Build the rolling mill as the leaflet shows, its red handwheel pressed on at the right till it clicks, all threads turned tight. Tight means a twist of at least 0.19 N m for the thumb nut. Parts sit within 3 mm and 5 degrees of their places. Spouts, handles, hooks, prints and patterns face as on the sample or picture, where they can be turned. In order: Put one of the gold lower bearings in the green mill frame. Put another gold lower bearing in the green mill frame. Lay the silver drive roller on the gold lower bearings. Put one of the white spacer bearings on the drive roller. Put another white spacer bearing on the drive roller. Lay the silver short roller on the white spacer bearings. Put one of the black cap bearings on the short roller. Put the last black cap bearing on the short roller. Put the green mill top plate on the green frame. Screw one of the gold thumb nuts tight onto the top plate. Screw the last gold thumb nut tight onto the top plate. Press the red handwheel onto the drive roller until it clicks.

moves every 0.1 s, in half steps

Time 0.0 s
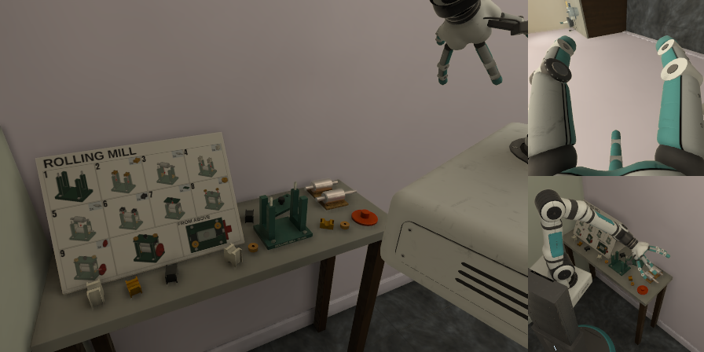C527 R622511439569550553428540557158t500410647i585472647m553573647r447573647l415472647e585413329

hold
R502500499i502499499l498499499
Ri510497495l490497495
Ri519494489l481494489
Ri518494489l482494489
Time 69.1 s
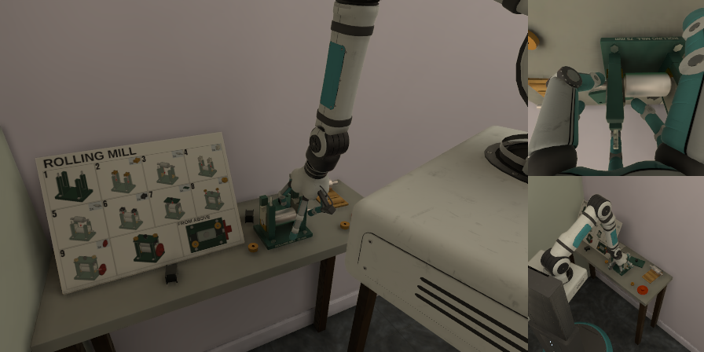C527 R526614437482591538417466544066t500461647i609464631m519526647r470541647l437479653e547458390

Rl481494495
Rl481494494
Rl481494492
Rl482494491
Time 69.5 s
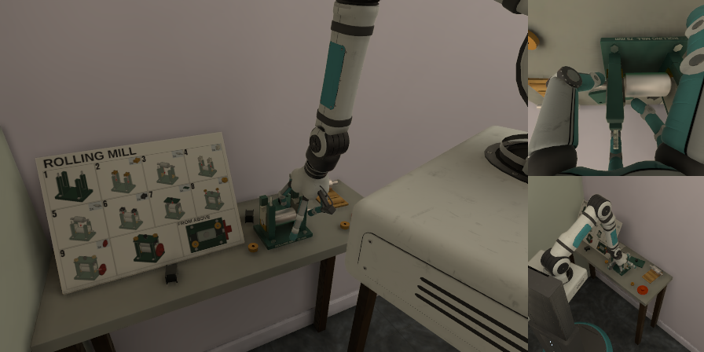C527 R526614437482591538417466544066t500461647i611464630m519526647r470541647l414472647e547458390

R502490499l485495491
R502480499l486495491
R501464497l487496490
R501452497l488496490
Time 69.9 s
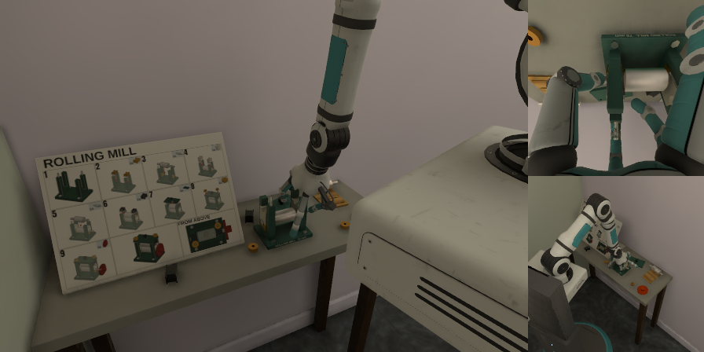C527 R526609437482591538417466544066t500461647i611464630m519526647r470541647l396466636e548454388

R502444499
R502446499
R502460499
R502476499
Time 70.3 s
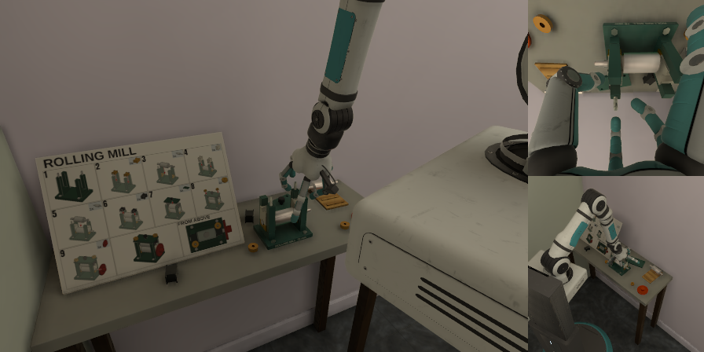C527 R527599437482591538417466544066t500461647i611464630m519526647r470541647l389464630e550446383

R500488500
R502496499
hold
hold
R503488501t500502500i502500499m501501500r502498500l498499499
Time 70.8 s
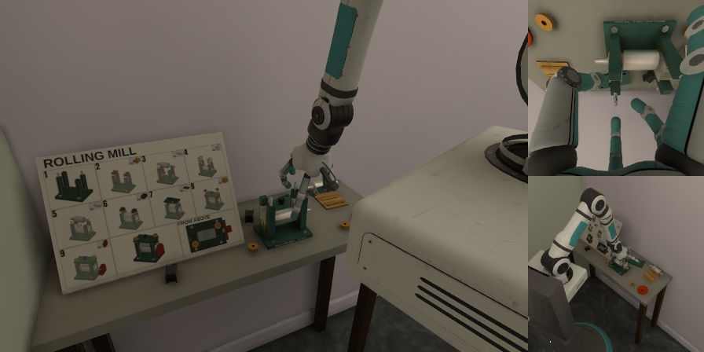C527 R527598437482591538417466544066t500461647i611464630m519526647r470541647l389464630e551445382

R506474504503504501500t500504500r504495500
R515458522503510503500r506493500
R528450541502516504500r506491500
R541456563500524504500r507491500
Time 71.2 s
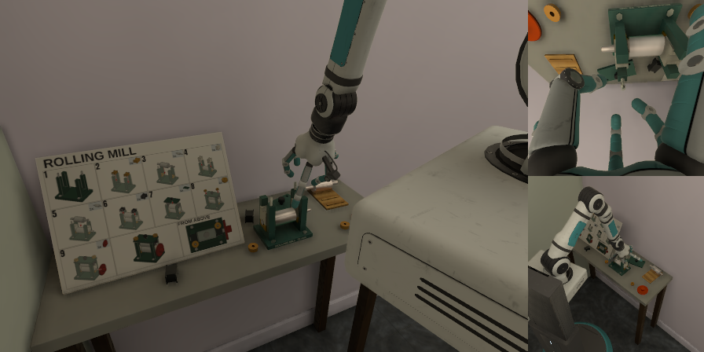C527 R530590442484590540421464549059t500465647i613464629m520527647r475535647l387463629e554440379

R549468577498530505500t500504499i500500501m499498499r501498499l501501501
R554484588498532505500t500508497i498500502m496495497r503496497l504502504
R556498589495530504500t500499500i500500501m500501500r502497500l500500501
R554514590492528506500t500497501
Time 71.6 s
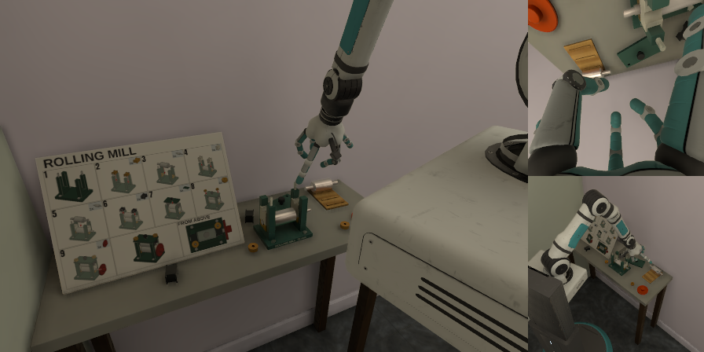C527 R541586460490591541436463567048t500470645i612463630m518525645r479529646l389464630e560442383

R552526589490528506500
R548540584487528505500
R541552578485526506500l499500499
R531566570485522506500i502499498
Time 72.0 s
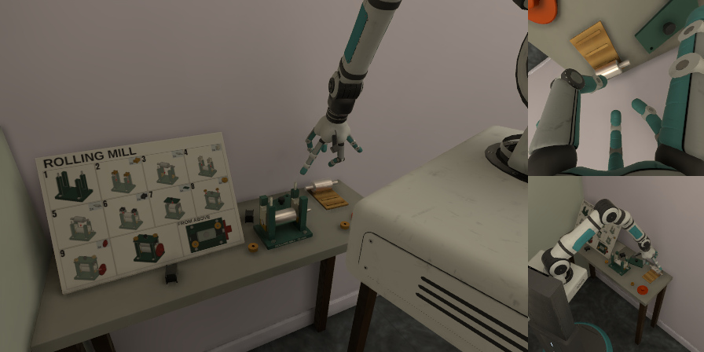C527 R551595479493594533453468582052t500466647i611464631m520528647r480528647l389464631e565457395

R522576560483520507500l498499498
R514578544485516506500
R506570530489510505500l498499498
R500550515493506503500l499500499
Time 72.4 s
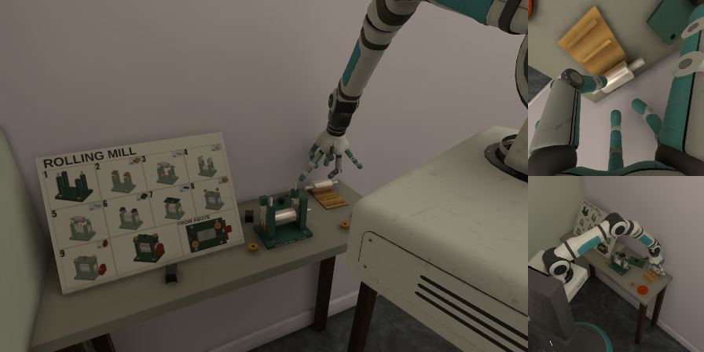C527 R554612489492597522465477591052t500466647i613463629m520528647r480528647l387463629e567478404

R499530507
R498512501
R499502498
R499498498
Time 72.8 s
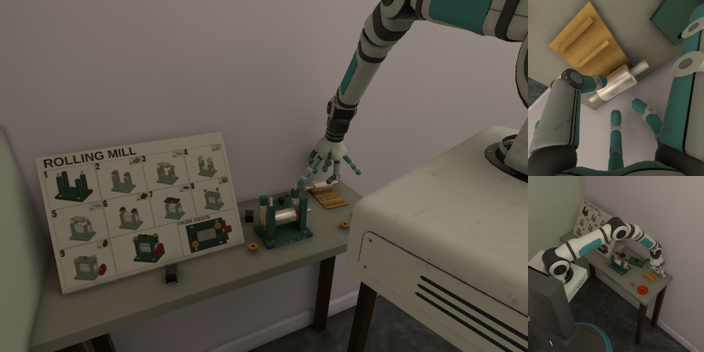C527 R554617490492597521466477591052t500466647i613463629m520528647r480528647l387463629e567483405

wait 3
R499496498
R498496496
hold
hold
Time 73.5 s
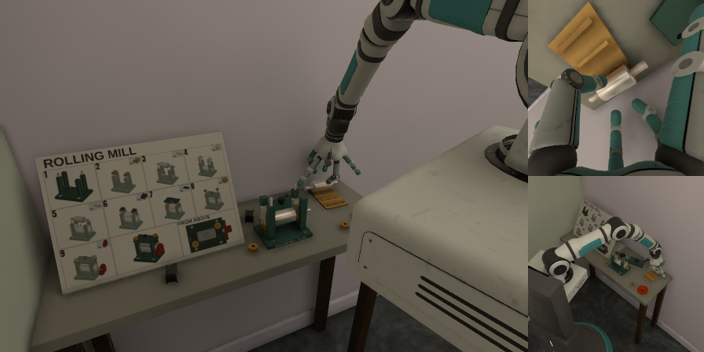C527 R554617490492597521466477591052t500466647i613463629m520528647r480528647l387463629e567483405

hold
R500506500
R498514501
R497526503
R498534505
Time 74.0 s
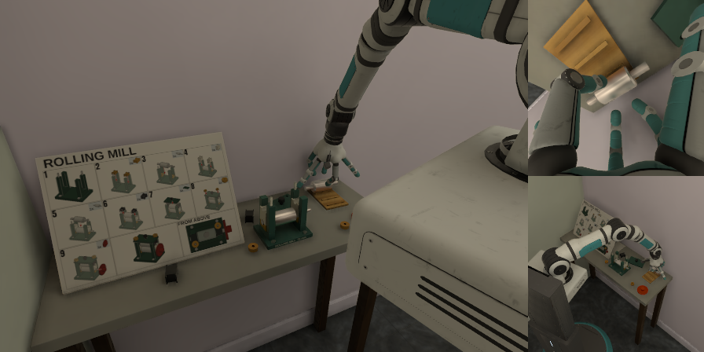C527 R553619491492597521466477591052t500466647i613463629m520528647r480528647l387463629e567487406

R498534505
R498528505
R497522503
R499516503
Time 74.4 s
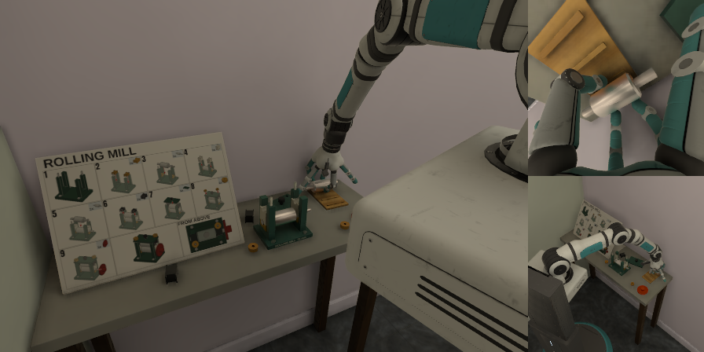C527 R553627493492597521466478591052t500466647i613463629m520528647r480528647l387463629e566495407

hold
hold
hold
Rt500503500m498497500r503496500
Rt500505500m497496500r504495500
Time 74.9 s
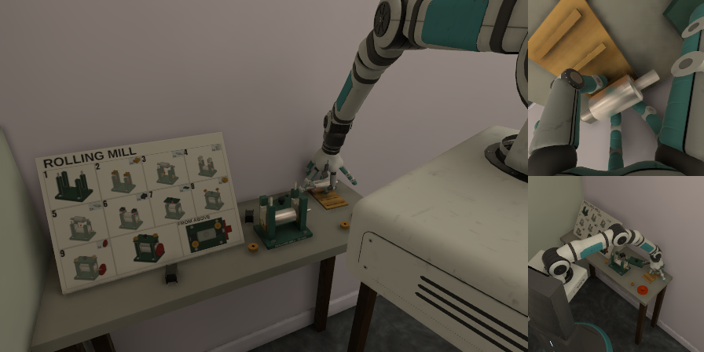C527 R553628493492597521466477591051t500466647i613463629m519528647r480527647l387463629e566496407

Rt500505500m497496500
Rt500505500m497496500r504495499
Rt500500499m497496500r501499499
Rt500507497i499500501m497495498r504494497l501500501
Rt500519490i497501503m491486492r510484491l504501504
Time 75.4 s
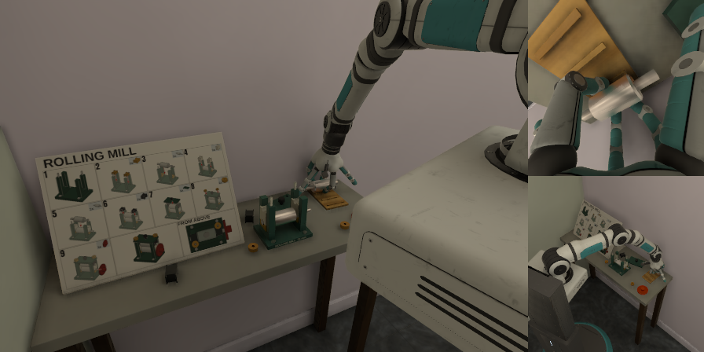C527 R553628493492597521466477591042t500470646i613463629m516524647r484524647l387463629e566496407

Rt500530482i494502506m485478485r516476485l506502505
Rt500532480i493503507m485476483r517475483l506502506
Ri493503506m487477485r514476484l506502505
Ri493502506m490477486r511476485l506502505
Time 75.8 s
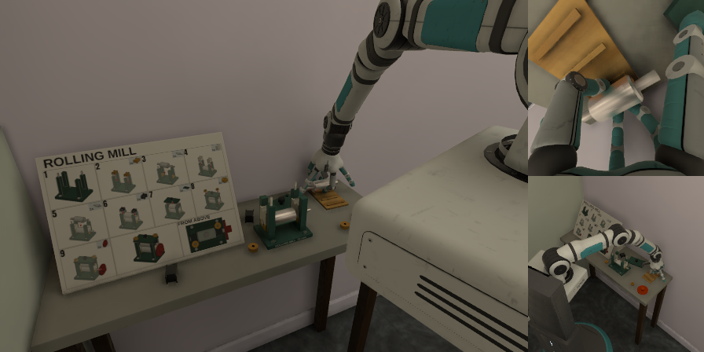C527 R553628493492597521466477591036t500472645i606466636m512522645r489522645l394465635e566496407

Rr509476486l506502505
Ri497501502m491477487r509475486l506502504
hold
Ri498501501r508475486l502501501
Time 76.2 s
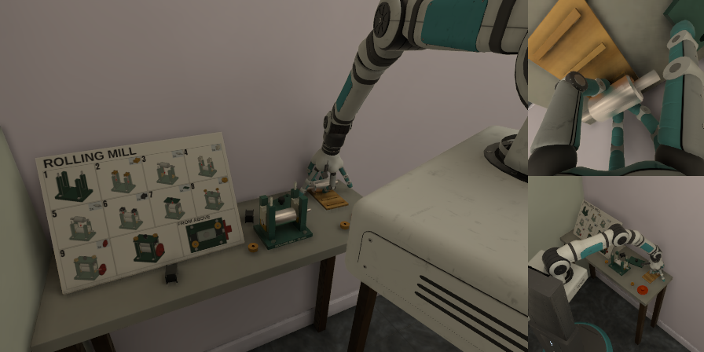C527 R553628493492597521466477591036t500472646i600467640m512522645r489522645l401468640e566496407

Ri497501502m492476487l504501502
R501492497i496501502r507474486l505502503
hold
Ri497501502m493476487r507474486l504501502
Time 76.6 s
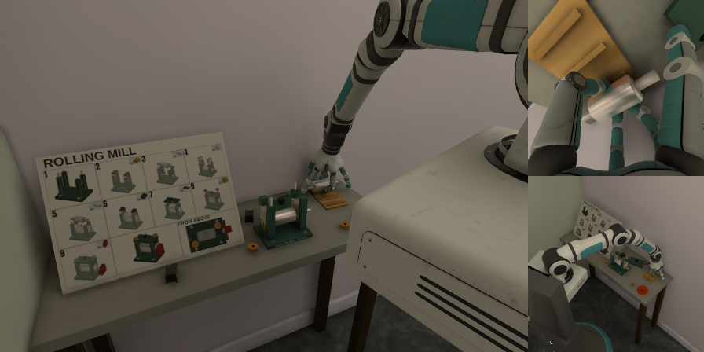C527 R553628493492597521466477591035t500472646i596469642m512521645r488521645l406469643e566496407

R499494498i496501502m494476487r506474486
R499492498
R498482496i498501501m495475487l503501501
R498470496i498501501r505474486
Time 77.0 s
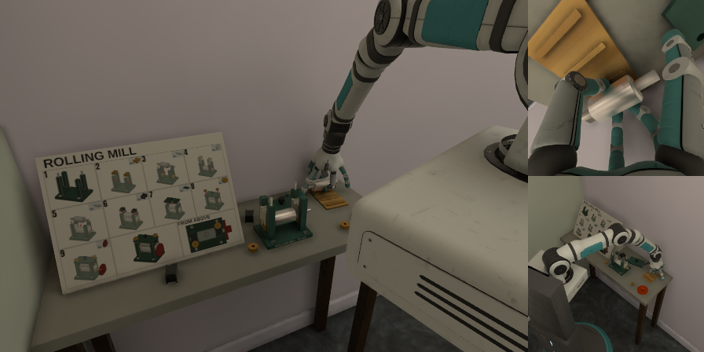C527 R553627493492597521466477591035t500472646i592470644m512521645r488521645l409470644e566495407

R499456498
R501442497
R500436494499502498500t500532480i498500501m496475488r504474487
R498436486497502499500
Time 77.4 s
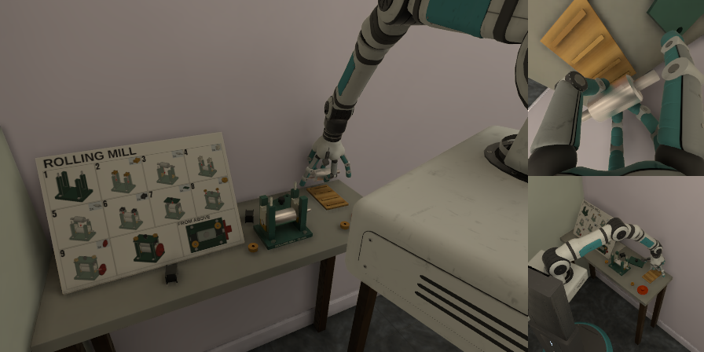C527 R552615492492597521467478592035t500472646i591470645m512521645r488521645l411471645e566485405

R486434467494502500500
R474430448492504501500
R461434432491504499500m498475488r503474487
R453442422488504498500
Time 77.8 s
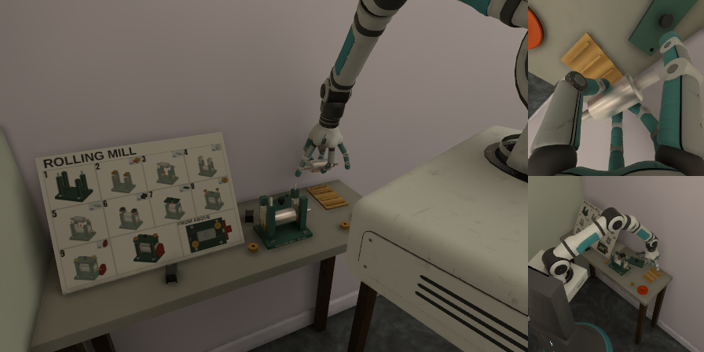C527 R547604483493598516469482593035t500472646i590470645m513521645r487521645l411471645e563470401

R447448418488502496500
R447454418488500496500r502474487
R445460414488498496500
R443464415488498498500t500532479m499475487r501473487
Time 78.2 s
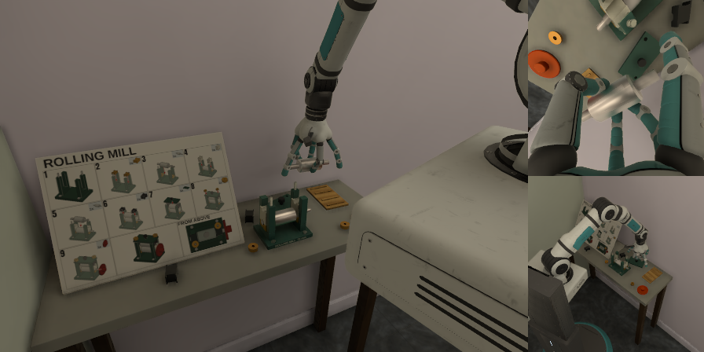C527 R534594462495600507469492595036t500471646i590470645m513521645r487521645l411471645e557457393

R443468415490496496500
R443472413490494496500
R441478414490492496500t500533479m501475488r500474487
R442484418489492494500
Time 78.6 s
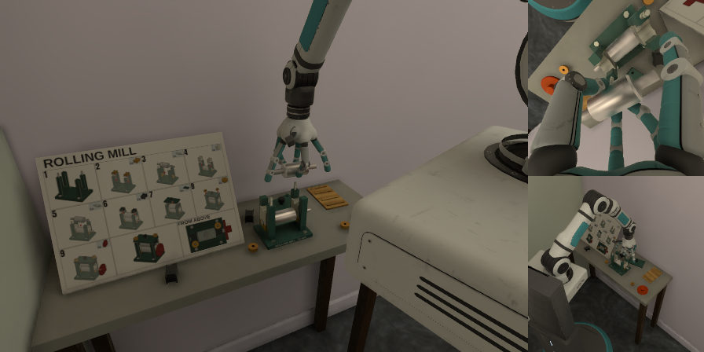C527 R521589444499600500464500593035t500471646i590470645m513520645r487520645l411471645e549449385

R451498429491492493500
R463512446494492496500m502475489r499474488
R482532471495494498500
R496544491
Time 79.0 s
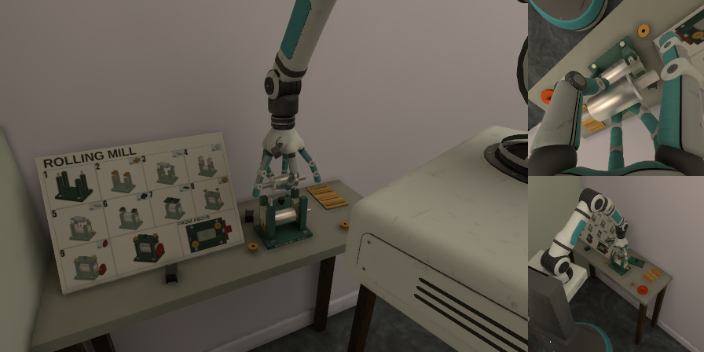C527 R514594434503600495460505591035t500471646i590470645m513520645r487520645l411471645e542449382

R502542499
R502528499m503475489r498474489
R503510497
Rr497474489
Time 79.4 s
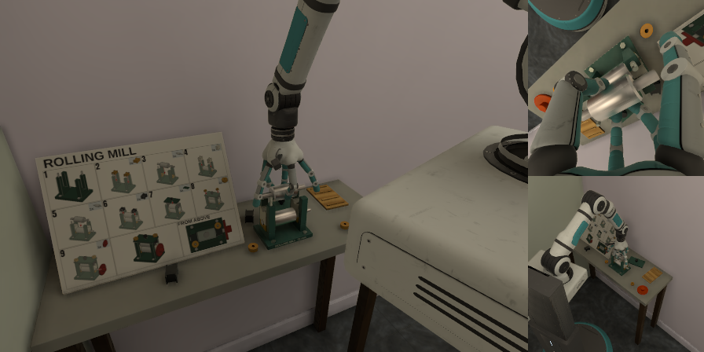C527 R514600434502600495460505591036t500471646i590470645m513520645r487520646l411471645e541454385

R502494499
hold
Rm504475489r496473488
R502496499
R502498499
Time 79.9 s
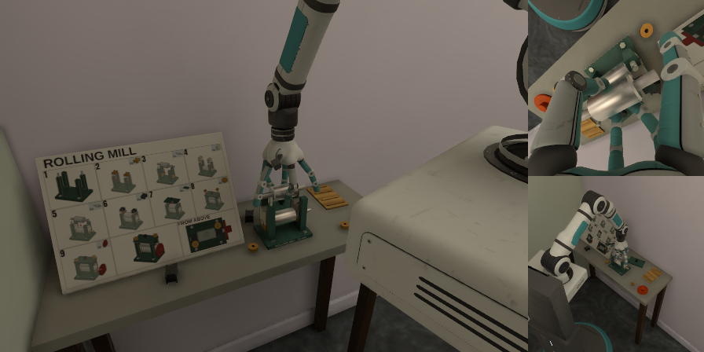C527 R514600434502600495460505591036t500471646i590470645m513520645r487520646l411471645e541454385

R503498501
R503498501t500534478m506475489r495474488
hold
hold
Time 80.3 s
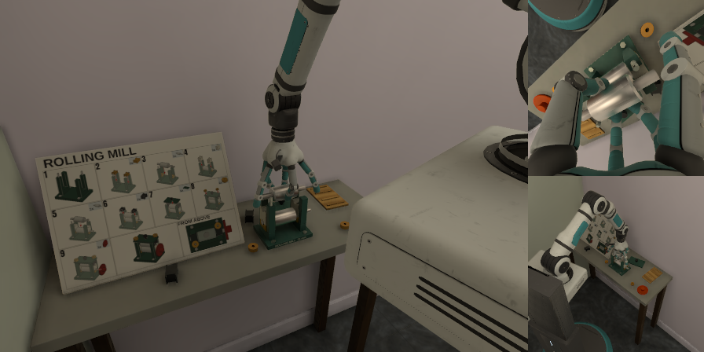C527 R514601434502600495460505591036t500471646i590470645m513520645r487520645l411471645e541455385

R503500501
R504510500500498500500m506475490r494473489
R504516500
R502520499
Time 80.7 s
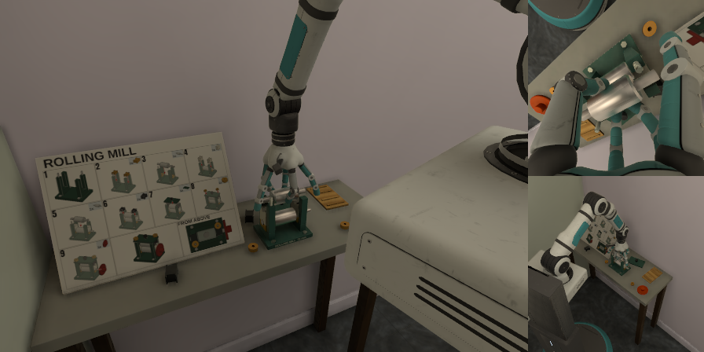C527 R514604435502600495459505591036t500471646i590470645m514520645r486520646l411471645e540457387

R501524497m507474489r493473489
R501526497
R502522499
R502512499
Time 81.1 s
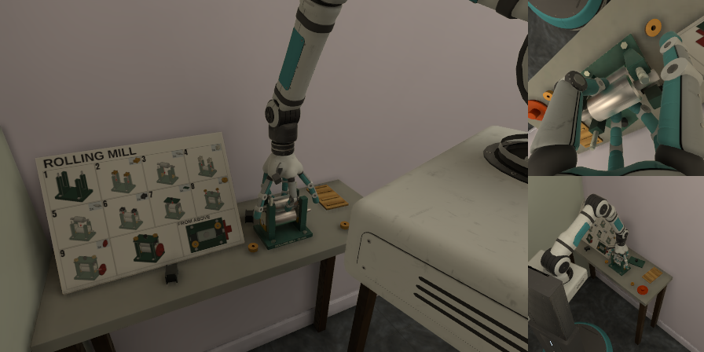C527 R514610435502600495459505591036t500471646i590470645m514520645r486520646l411471645e539462389

R502504499
hold
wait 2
Rt500499498m505506499r495507499
Rt500484499
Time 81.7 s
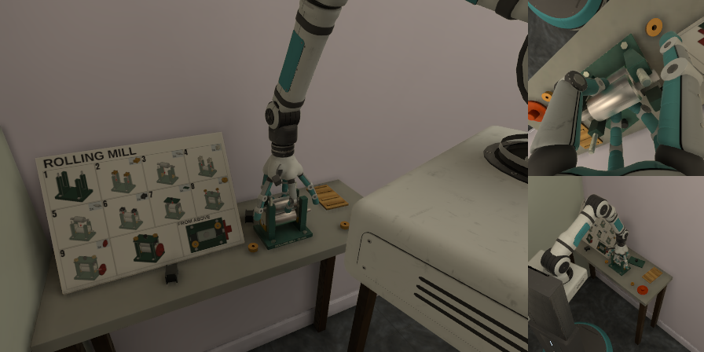C527 R514611435502600495459505591038t500470646i590470645m514521645r485521646l411471645e539462389

Rt500485498m505507499
Rt500483499m505508499r495508499
R503502497t500498501m503505501r497504501
Rt500504502m501501502r499502501
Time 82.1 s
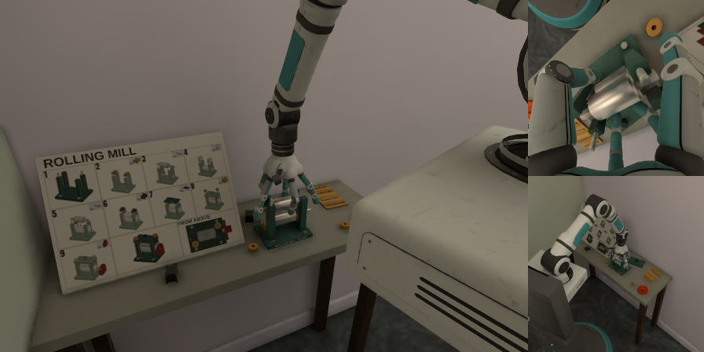C527 R514611435502600495459505591063t500453644i590470645m521529644r479529645l411471645e539462389

Rt500507502r500499502
Rt500505501m499498502
hold
Rr501499500
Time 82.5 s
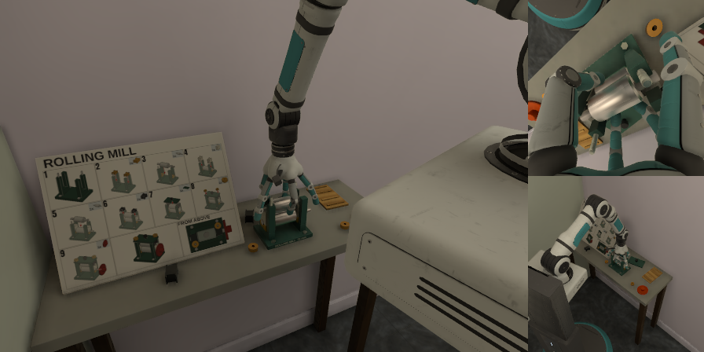C527 R514611434502600495459505591056t500461646i590470645m520528647r479528647l411471645e539462389

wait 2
R502484499
R502468499501500502500
R501446497
R498430496503500503500
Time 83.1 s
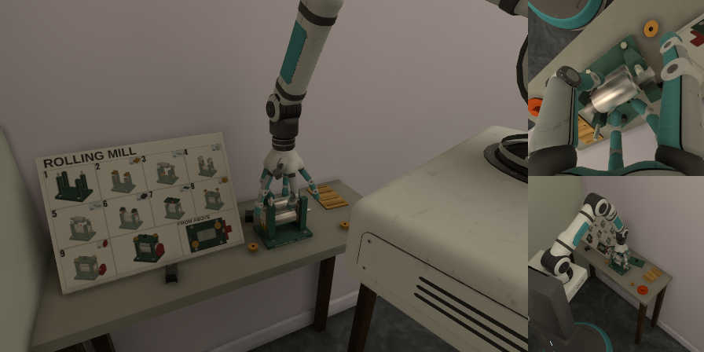C527 R514605434502600496459505591056t500461646i590470645m520528647r480528647l411471645e540457387

R484416487512502508500
R467414472520502511500
R442436455521500513500
R423464443519496514500
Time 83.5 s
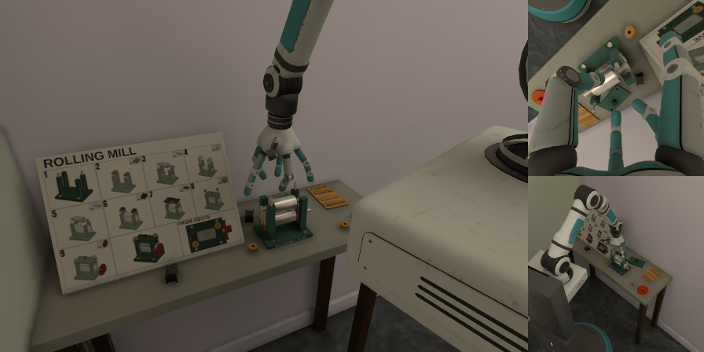C527 R507588429494599508460490591056t500461646i590470645m520528647r480528647l411471645e541442375

R413492441517494515500
R413510441512492514500
R415522440507492512500
R417530441504494509500
